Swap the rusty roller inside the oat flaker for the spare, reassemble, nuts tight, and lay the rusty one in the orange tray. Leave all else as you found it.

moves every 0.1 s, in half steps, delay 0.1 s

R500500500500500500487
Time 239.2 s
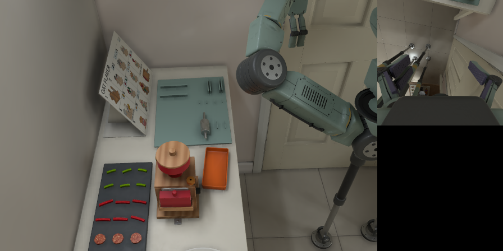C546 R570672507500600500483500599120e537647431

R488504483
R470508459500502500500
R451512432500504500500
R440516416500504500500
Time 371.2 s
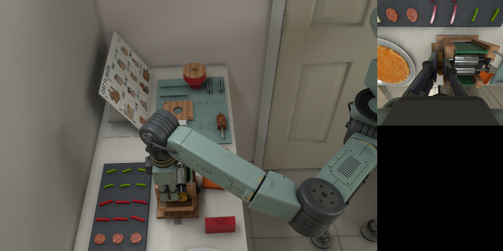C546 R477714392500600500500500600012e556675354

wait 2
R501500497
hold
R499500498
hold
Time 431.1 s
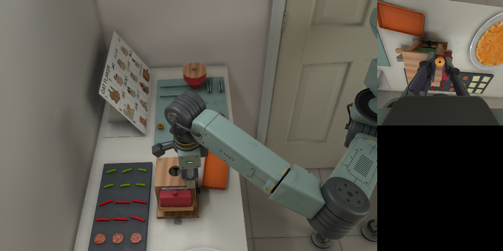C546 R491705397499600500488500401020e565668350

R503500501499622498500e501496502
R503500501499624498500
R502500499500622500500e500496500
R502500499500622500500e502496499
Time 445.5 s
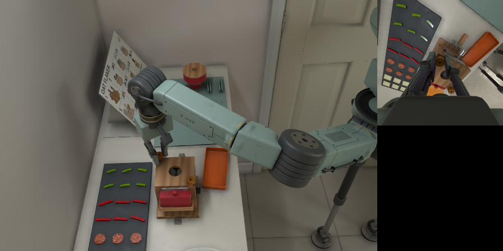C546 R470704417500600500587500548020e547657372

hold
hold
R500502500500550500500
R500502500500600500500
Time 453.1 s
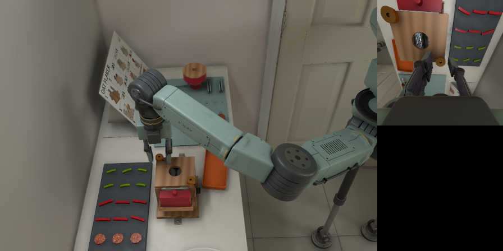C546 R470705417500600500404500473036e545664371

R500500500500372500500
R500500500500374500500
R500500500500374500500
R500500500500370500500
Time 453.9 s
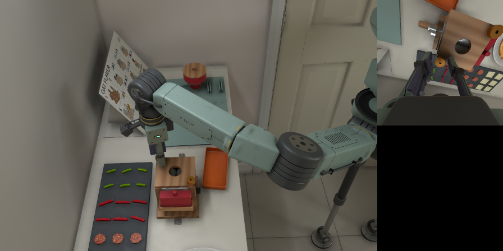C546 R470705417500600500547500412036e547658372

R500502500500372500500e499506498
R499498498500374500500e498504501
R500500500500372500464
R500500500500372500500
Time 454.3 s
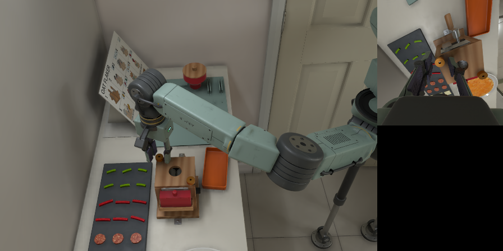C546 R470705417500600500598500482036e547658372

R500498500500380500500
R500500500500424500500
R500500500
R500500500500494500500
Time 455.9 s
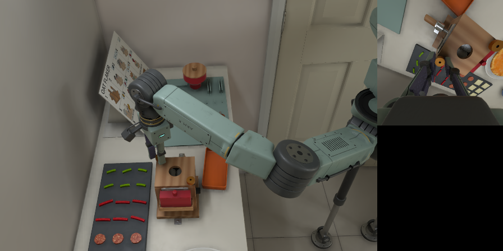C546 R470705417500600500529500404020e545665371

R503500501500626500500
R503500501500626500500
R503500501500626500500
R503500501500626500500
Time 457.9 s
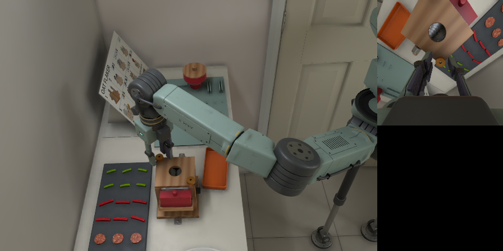C546 R470705417500600500443500418036e546660371

R500500500500374500500e505488503
R500500500500372500500e503494501
R500500500500372500500
R499498498500374500500e500502500
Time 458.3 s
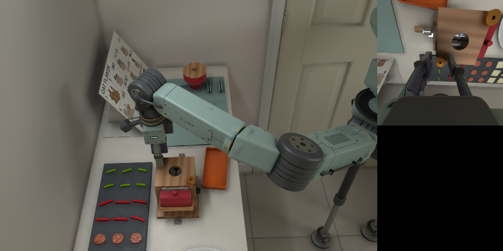C546 R470705417500600500527500404036e547658372

R500498500500372500500
R500502500500372500500e497506499
R500500500500374500500e497502499
R500500500500370500464
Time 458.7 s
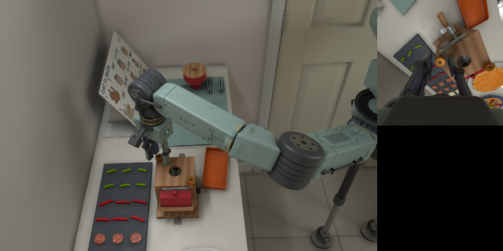C546 R470705417500600500592500461036e547659372

R500500500500374500500e500502500
R500498500500382500500
R500502500502422499500
hold
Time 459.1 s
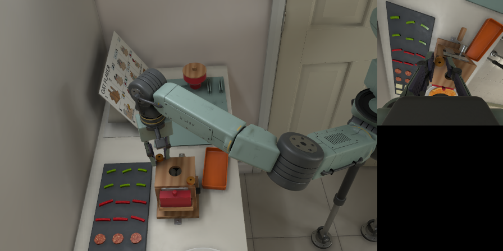C546 R470705417500600500590500543021e547658372

R500500500500494500500
hold
hold
hold
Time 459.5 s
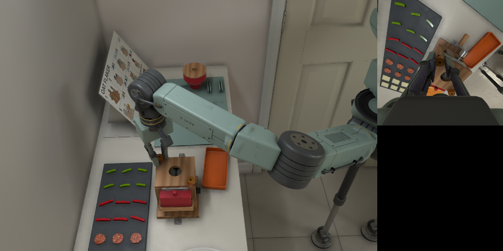C546 R470705417500600500587500549020e547657372

R500500500500548500500
R500500500500596500500
R500498500500620500500
R500498500500620500500
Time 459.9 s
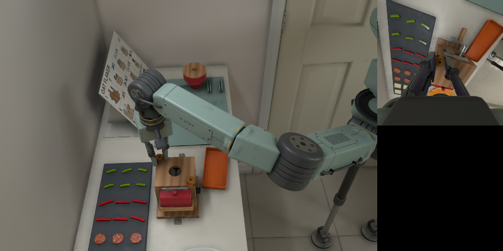C546 R470705417500600500600500508020e546660372

R501498502500620500500e490528495
R501498502500620500500
R501498502500622500500
R501498502500620500500
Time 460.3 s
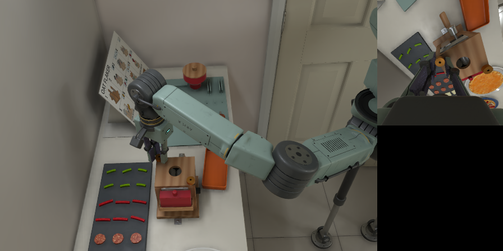C546 R470705417500600500572500431020e544665371

R501498502500622500500
R501498502500622500500
R501498502500624500500
R503498501500622500500
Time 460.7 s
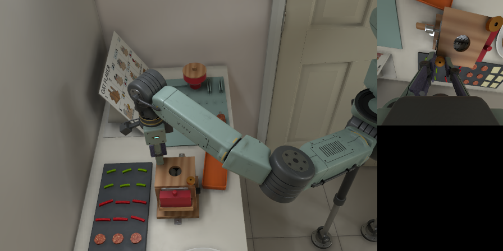C546 R470705417500600500495500400020e543669370

R503498501500620500500e502496499
R503498501500622500500
R503498501500622500500
R503498501500620500500
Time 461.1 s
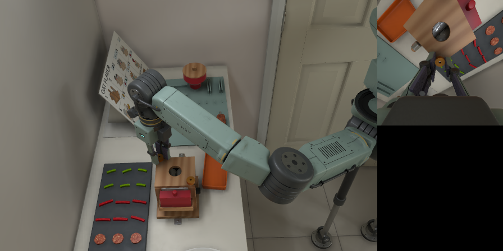C546 R470705417500600500422500438020e543669370

R503498501500624500500e504488501
R503498501500622500500
R502498499500622500500
R502498499500620500500
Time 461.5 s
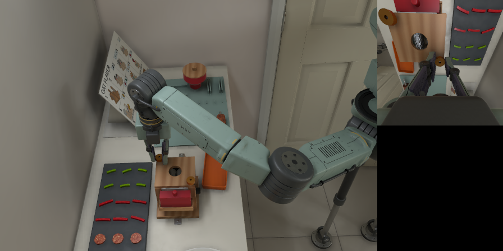C546 R470705417500600500402500518020e543669371

R502498499500622500500e504492499
R502498499500618500500
R502498499500598500500e504492499
R502498499500572500500
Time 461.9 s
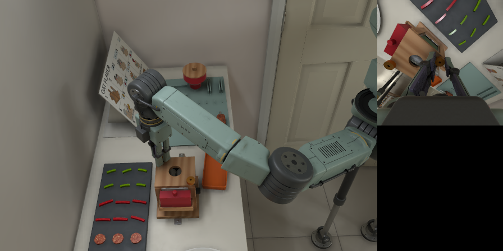C546 R470705417500600500448500585020e543669370

R502498499500548500500
R502498499500532500500
R502498499500522500500
R502498499500516500500
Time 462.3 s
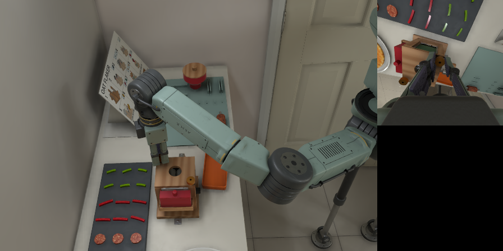C546 R470705417500600500478500598020e543669370

hold
hold
R502498499500500500500
hold
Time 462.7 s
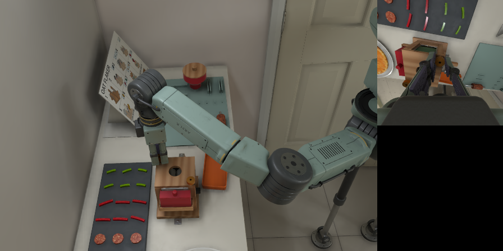C546 R470705417500600500483500599020e543669370

hold
R502498499500542500500
R502498499500578500500
R500498500500572500500
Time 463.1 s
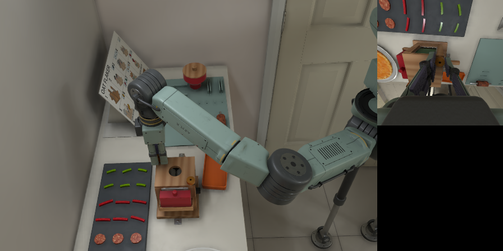C546 R470705417500600500510500600020e543670370

R500498500500546500500
R500498500500524500500
R500498500500516500500
hold
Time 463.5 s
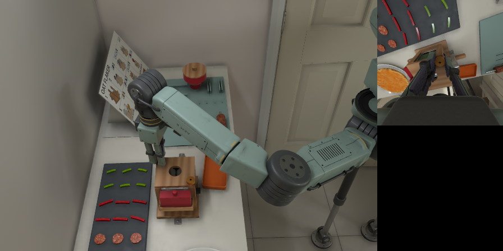C546 R470705417500600500533500594020e542671370

hold
hold
R500498500500454500516
R500498500500406500500
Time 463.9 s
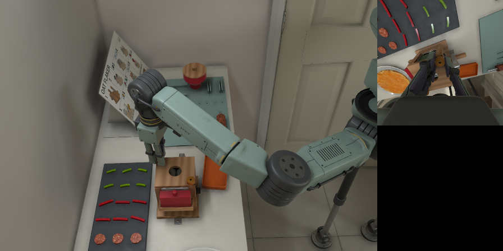C546 R470705417500600500525500597020e542671370

R500498500500380500500
R502498499500378500500
R500500500501378502500
R500500500501378502500
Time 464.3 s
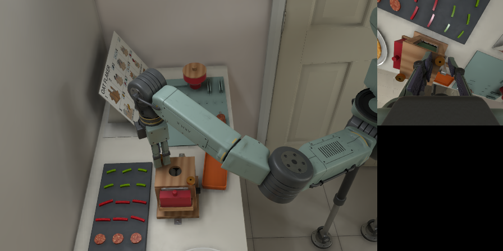C546 R470705417500600500444500583036e543668370

R500500500500380500500
R500500500502378499464
R500500500502378499500
R500500500500396500500
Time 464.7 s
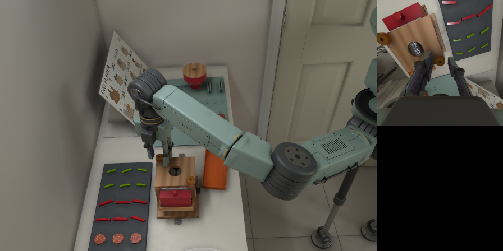C546 R470705417500600500401500512032e545664371

R500500500500474500500
R500500500500560500500
R502500499500608500500
R502500499500618500500
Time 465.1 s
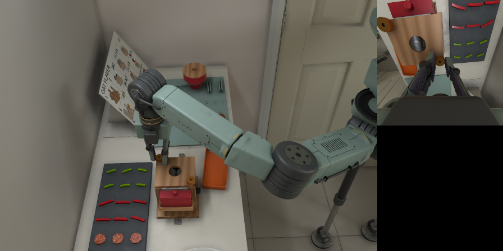C546 R470705417500600500405500530021e544665371

R502500499500620500500
R502500499500616500500
R502500499500596500500
R500500500500570500500
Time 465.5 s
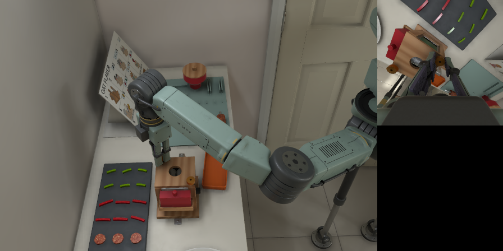C546 R470705417500600500453500588020e543669370

R500500500500550500500
R500500500500534500500
R500500500500522500500
R500500500500516500500
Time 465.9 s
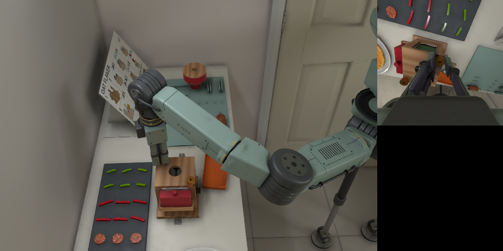C546 R470705417500600500479500598020e543670370

hold
hold
hold
R500500500498544501500
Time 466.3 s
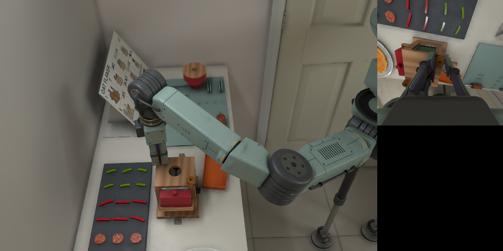C546 R470705417500600500483500599020e543670370

R500500500498580501500
R500500500500574500500
R500500500500544500500
R500500500500526500500
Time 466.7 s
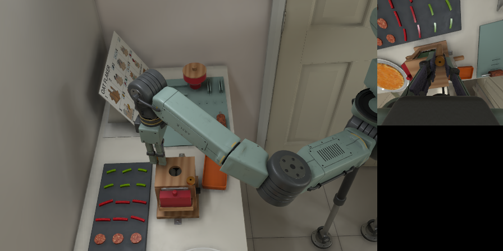C546 R470705417500600500526500596020e542671370

R500500500500518500500
R500500500500512500500
hold
hold
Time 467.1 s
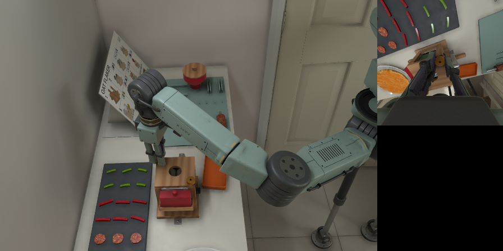C546 R470705417500600500534500594020e542671370

R500500500500456500516
R500500500500408500500
R500500500500380500500
R500500500500380500500
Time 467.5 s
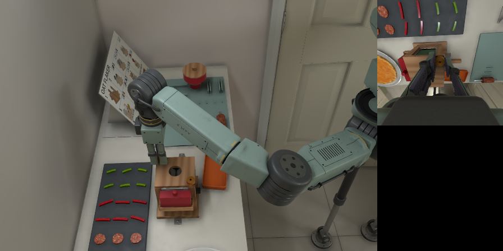C546 R470705417500600500484500599021e543670370

R500500500500378500500
R500498500500378500500
R500498500500380500500
R500500500500378500463
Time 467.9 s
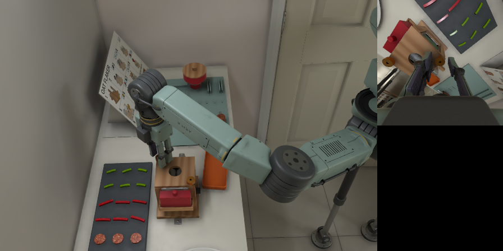C546 R470705417500600500415500553037e544666371

R500500500500378500500
R500500500500394500500
R500500500500472500500
R500500500500560500500
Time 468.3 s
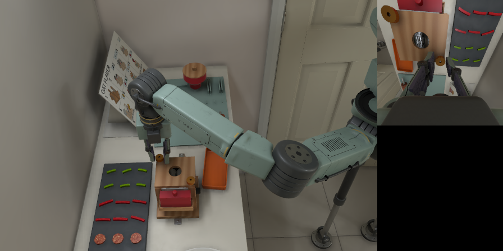C546 R470705417500600500400500493022e545664371

R502500499500610500500
R503500501500622500500
R502500499500622500500
R502500499499616498500
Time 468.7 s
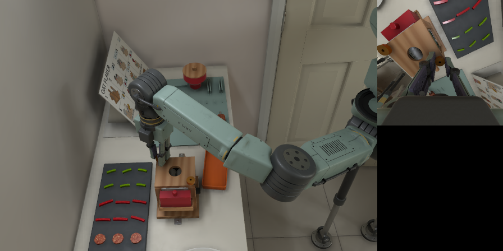C546 R470705417499600500425500566021e544667370

R502500499499598498500
R500500500500574500500
R502500499500552500500
R502500499500536500500
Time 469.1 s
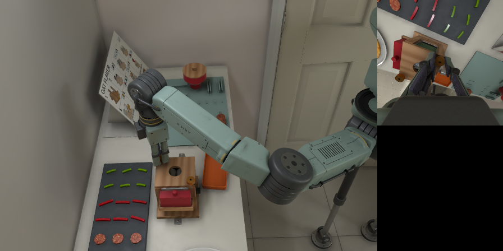C546 R470705417500600500470500595020e543669370

R502500499500524500500
R500500500500518500500
R500500500500512500500
hold
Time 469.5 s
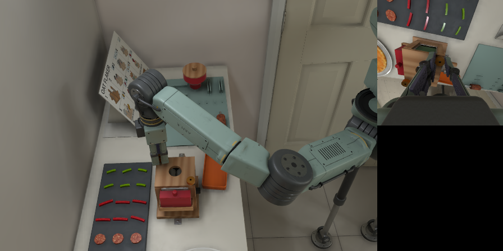C546 R470705417500600500482500598020e543670370

hold
R500500500500502500516
hold
hold
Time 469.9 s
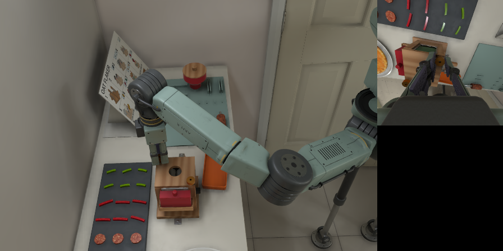C546 R470705417500600500482500598024e543670370

hold
hold
hold
R500498500
R500486500
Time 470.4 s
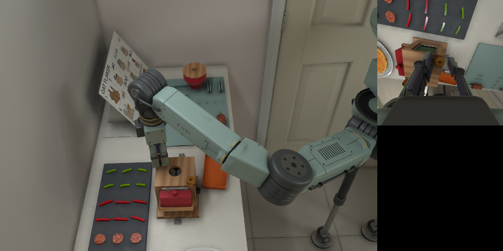C546 R470705417500600500483500599036e543670370

R503470497500498500500
R515452487500486500500
R531444471500470500500
R551450455500458500500
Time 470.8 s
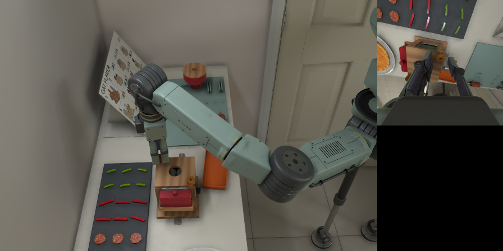C546 R472698415500600500476500597036e545665369

R567464439499452498500
R576486430499452498500
R573506433500454500500
R555532449502462499500
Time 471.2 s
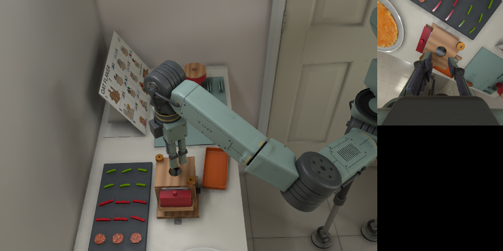C546 R485692403499600500446500584036e559663356

R534550468501470497500
R515556487499484498500
R505550496499494498500
R502536499
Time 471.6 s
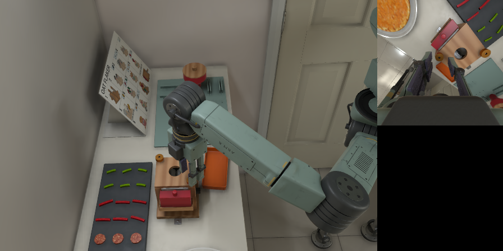C546 R492701397499600500432500573036e565667350

R499522498500500500464
R500508500500500500500
hold
hold
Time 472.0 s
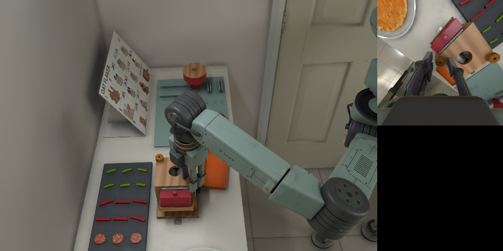C546 R492705397500600500432500573027e565669350

hold
hold
hold
hold
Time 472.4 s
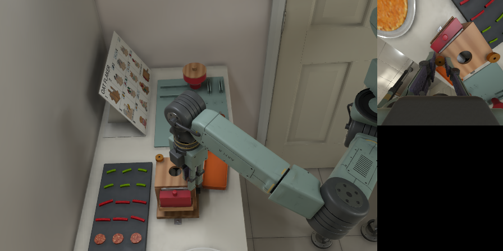C546 R492705397500600500432500573021e565669350

hold
hold
hold
hold
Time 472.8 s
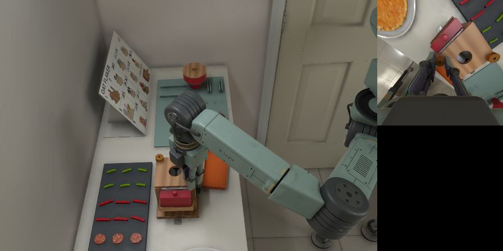C546 R492705397500600500432500573020e565669350

R500500500500540500500e503492501
R500500500500578500500e507486502
R500500500500598500500
R500500500500598500500
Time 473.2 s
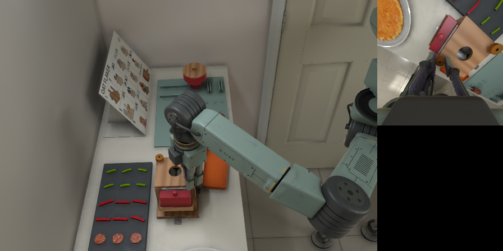C546 R492705397500600500459500591021e565668350

R500500500500586500500
R500500500500570500500
R500500500500552500500e497506499
R498500501500536500500e504488501
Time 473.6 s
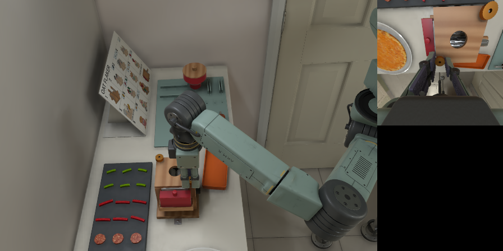C546 R492705397500600500512500599021e564671350

R498500501500526500500e509480501
R500500500500518500500
R500500500e504490501
R500500500500506500500
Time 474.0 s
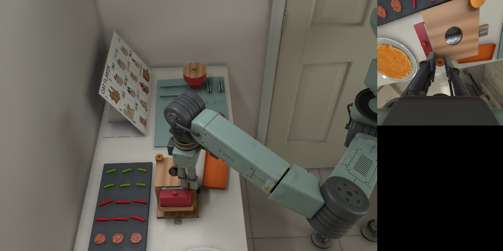C546 R492705397500600500528500596020e565668350

hold
hold
R500500500500512500500
R500500500500520500500
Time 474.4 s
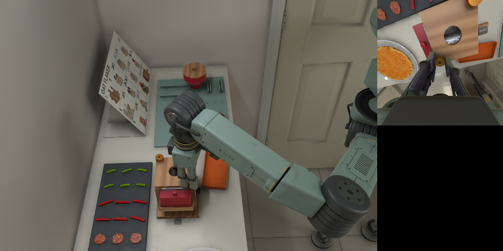C546 R492705397500600500530500595020e565668350

R500500500500518500500
hold
hold
R501486523500500500500
